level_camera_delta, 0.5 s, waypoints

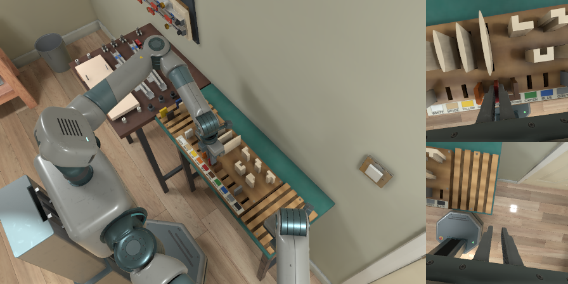R 141 1033 252, 0 100 0, 59 0 -81, 21. L -78 1173 656, 0 100 0, 59 0 -80, 9. Base. Camera 1200, -5 84 53, 100 6 0

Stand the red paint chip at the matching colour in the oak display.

R500500500 L500499500500500500514 B500500500
